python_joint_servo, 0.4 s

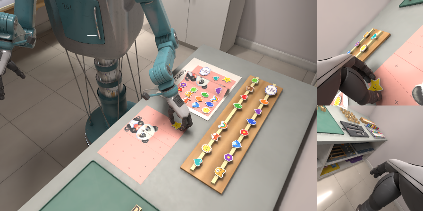R joints 27 10 -29 122 1 -104 31, 457 -121 171, 0 0 -100, 100 0 0, 96, tips 15 -12 123, 21 106 124, 4 106 125. L joints -12 16 20 115 -10 -83 57, 317 485 18, 0 0 -100, -36 -93 0, 31, tips 15 -19 124, 21 -65 126, 4 -66 125. Torso joints 360. Base. Camera 915 604 781, -65 -22 -73, -32 95 0
right.servo_j([0.470, 0.173, -0.511, 2.131, 0.019, -1.818, 0.541])
right.gripper.move(0.096)
right.move_thumb(0.015, -0.012, 0.123)
right.move_index(0.021, 0.106, 0.124)
right.move_middle(0.004, 0.106, 0.125)
left.servo_j([-0.208, 0.279, 0.346, 2.011, -0.175, -1.441, 0.991])
left.gripper.move(0.031)
left.move_thumb(0.015, -0.019, 0.124)
left.move_index(0.021, -0.065, 0.126)
left.move_middle(0.004, -0.066, 0.125)
torso.move(0.360)
base.move(0.000, 0.000, 0.000)

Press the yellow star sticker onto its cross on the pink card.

left.servo_j([-0.232, 0.247, 0.325, 2.079, -0.208, -1.479, 0.998])
left.gripper.move(0.039)
left.move_thumb(0.015, -0.020, 0.125)
left.move_index(0.021, -0.074, 0.126)
left.move_middle(0.004, -0.073, 0.125)
